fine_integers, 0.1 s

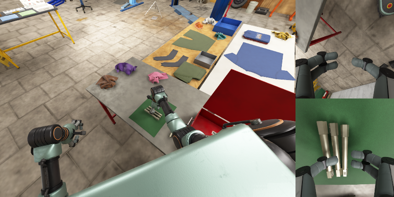R 504 -230 884, 0 0 -100, 54 -84 0, 25, tips 0 -22 130, 12 21 131, -12 20 131. L 441 266 1042, 37 0 -93, -87 34 -35, 27, tips 0 23 130, 12 -22 131, -12 -22 131. Base. Head -20 54. Camera 122 -25 1648, 54 -20 -81, -34 -94 0
50421,-23044,88394,-30138,-8857,48,2542,0,-2213,12960,1151,2073,13076,-1152,2006,13073,44052,26638,104247,-16108,23060,-3164,2739,0,2278,12950,1152,-2170,13090,-1151,-2173,13091,0,0,0,-3521,9497

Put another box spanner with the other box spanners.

50261,-23146,90400,-29937,-9512,64,2584,0,-2260,12958,1151,2086,13068,-1151,2089,13066,44045,26645,104251,-16103,23055,-3162,2760,0,2297,12955,1152,-2180,13082,-1151,-2183,13083,-19,-10,0,-3535,9491
